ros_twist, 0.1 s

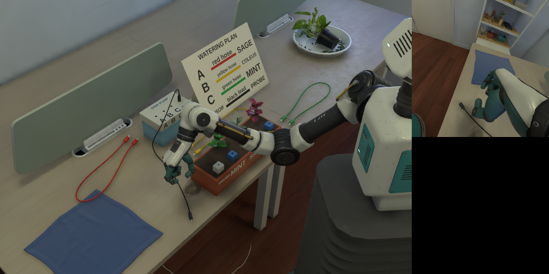R 566 -174 162, -17 25 -95, 83 55 0, 15, tips 17 26 107, 17 68 108, 7 44 74, -10 40 66, -21 39 60. Base. Camera 539 855 1296, -4 -74 -68, -100 5 0

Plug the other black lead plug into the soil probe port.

twist: {linear: {x: 0.000, y: -0.009, z: -0.108}, angular: {x: 0.00, y: 0.00, z: 0.00}}
gripper: {position: 0.015}
thumb: {thumb_x: 0.000, thumb_y: 0.000, thumb_z: 0.000}
index: {index_x: 0.000, index_y: 0.000, index_z: 0.000}
middle: {middle_x: 0.000, middle_y: 0.000, middle_z: 0.000}
ring: {ring_x: 0.000, ring_y: 0.000, ring_z: 0.000}
little: {little_x: 0.000, little_y: 0.000, little_z: 0.000}
cmd_vel: {linear: {x: 0.000, y: 0.000}, angular: {z: 0.00}}
